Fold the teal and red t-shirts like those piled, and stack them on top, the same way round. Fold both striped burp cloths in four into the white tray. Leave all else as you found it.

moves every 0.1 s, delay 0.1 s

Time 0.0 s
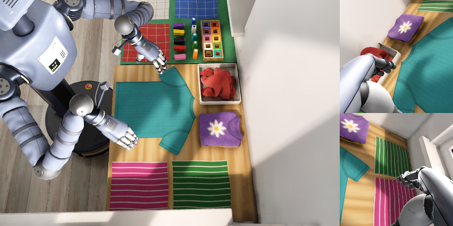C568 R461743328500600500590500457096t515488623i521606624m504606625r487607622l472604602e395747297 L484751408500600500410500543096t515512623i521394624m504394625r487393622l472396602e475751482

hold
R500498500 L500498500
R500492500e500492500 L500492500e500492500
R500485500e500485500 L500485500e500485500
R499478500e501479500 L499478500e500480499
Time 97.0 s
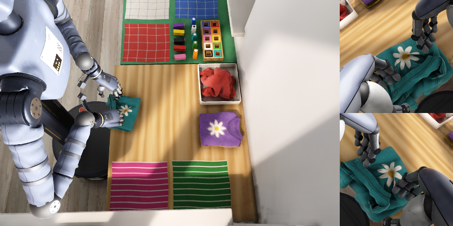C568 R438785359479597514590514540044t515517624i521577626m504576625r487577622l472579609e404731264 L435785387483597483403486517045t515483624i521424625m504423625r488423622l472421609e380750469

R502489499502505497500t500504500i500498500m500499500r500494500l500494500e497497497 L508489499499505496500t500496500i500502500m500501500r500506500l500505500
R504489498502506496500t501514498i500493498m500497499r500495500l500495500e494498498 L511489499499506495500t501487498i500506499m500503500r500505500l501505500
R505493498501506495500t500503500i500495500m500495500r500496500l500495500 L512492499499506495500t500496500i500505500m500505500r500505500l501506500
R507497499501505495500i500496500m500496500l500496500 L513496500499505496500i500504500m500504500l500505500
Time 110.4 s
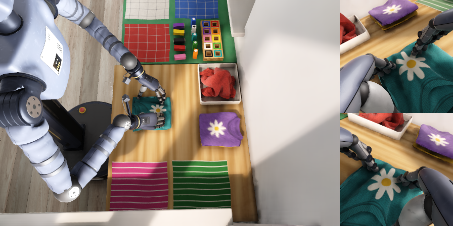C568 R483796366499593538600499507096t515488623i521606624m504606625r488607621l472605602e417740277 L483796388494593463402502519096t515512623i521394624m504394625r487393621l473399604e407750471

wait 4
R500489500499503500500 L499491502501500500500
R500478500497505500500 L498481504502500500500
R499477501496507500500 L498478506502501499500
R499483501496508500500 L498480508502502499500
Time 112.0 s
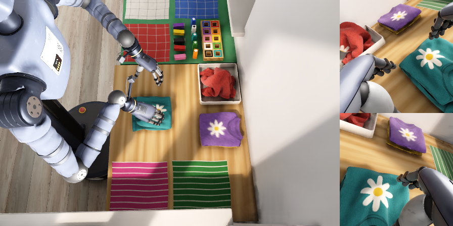C568 R484787368508598517594498466096t515488623i521606624m504606625r488607622l472605602e418750297 L480779408493596473405503532096t515512623i521394624m504394625r488393621l473399604e408736492

R501501507493515503500 L495493532502504499500
R501502506494514503500 L495494529502503499500
R501502505495512503500 L494494524
R501503504496510503500 L493495521502500500500
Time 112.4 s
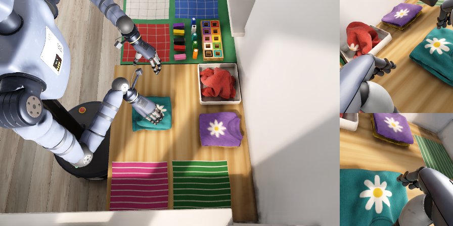C568 R484788370506600505584498446096t515488623i521606624m504606625r488607622l472605602e420754311 L477776422494597476408504539096t515512623i521394624m504394625r488393621l473399604e405724503

R500505502497508502500 L492496519
R500507501498506501500 L492496518501500499500
R500511501499505501500 L491497517501500499500
R500514501499504501500e501499506 L490498516501500500500
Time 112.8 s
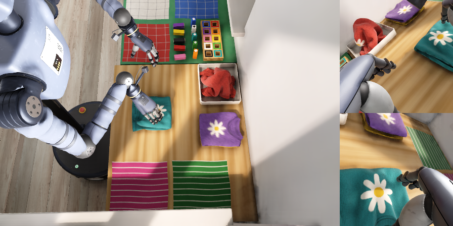C568 R484790371503600500577497436096t515488623i521606624m504606625r488607622l472605602e421754319 L474774431495597478408504539096t515512623i521394624m504394625r488393621l473399604e400715510

R499516501499503501500e501499504 L490498515501500500500
R500516500499502501500 L490499513
R500511500 L493500507
hold
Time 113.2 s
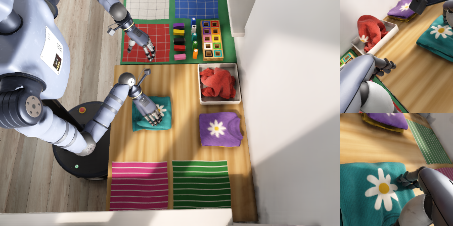C568 R484796372502600498573498432096t515488623i521606624m504606625r488607622l472605602e421754321 L470773437495598480408503539096t515512623i521394624m504394625r488393621l473399604e397706514

L500500500
hold
hold
R500500499500496500500
R500500498500491500500t501500500
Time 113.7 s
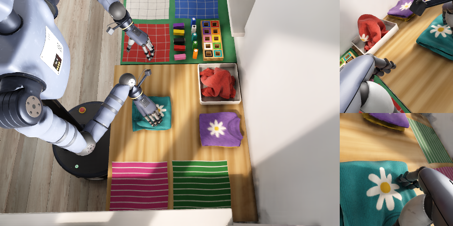C568 R484797372502600498574498432096t515488623i521606624m504606625r488607622l472605602e421754321 L469773438495598480408503539096t515512623i521394624m504394625r488393621l473399604e396705514

R501501497500488500500
R501500497500488500500
R501500497500487500500
R501500498501486500500t499500500
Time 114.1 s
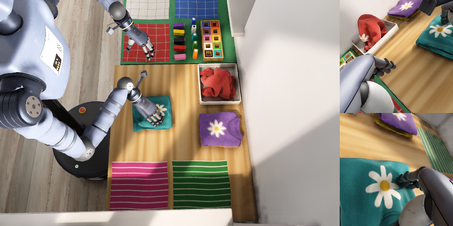C568 R484797371502600498584498446096t516488623i521606624m504606625r488607622l472605602e421754316 L469773438495598480408503539096t515512623i521394624m504394625r488393621l473399604e396705514

R500500498501486500500
R500500497500486500500m500501500
R501500497500485500500
R501500497501485500500e505493478
